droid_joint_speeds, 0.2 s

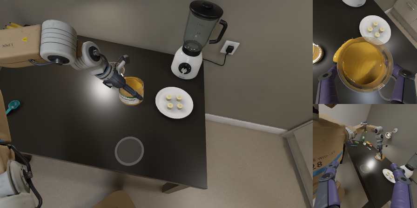R joints 74 40 -19 119 -66 39 161, 307 -81 321, -20 96 -19, 91 26 33, 126, tips 0 -74 146, 0 74 147. L joints -5 111 27 114 -63 12 -130, 444 444 155, 53 -11 -84, 12 -97 21, 88, tips 0 54 146, 0 -51 147. Torso joints 299. Camera 256 106 636, 41 40 -82, 81 -58 12

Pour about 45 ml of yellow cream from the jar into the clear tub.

[0.00, 0.00, 0.00, 0.00, 0.00, 0.00, 0.00, 0.00, 0.000, 0.000, 0.000, 0.000, 0.000, 0.000, -0.09, 0.08, 0.08, 0.45, 0.27, -0.09, -0.10, 0.42, 0.000, 0.000, 0.000, 0.000, 0.000, 0.000, 0.000]
